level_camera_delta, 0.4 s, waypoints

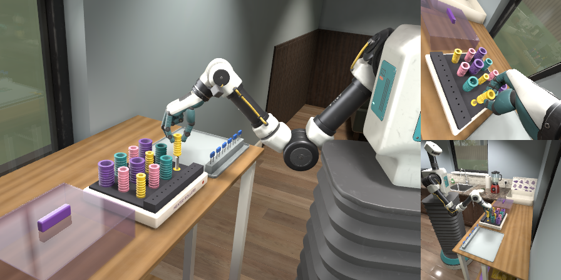R -60 449 1029, -2 100 -1, -99 -2 -13, 16, tips 15 32 124, 24 64 125, 6 62 126, -10 43 56, -22 42 51. Base. Camera 601, 3 40 92, 100 -7 0

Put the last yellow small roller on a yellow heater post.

R502537502499500503485t501512497i499494498m500494498r500500500l500500500 B500500500
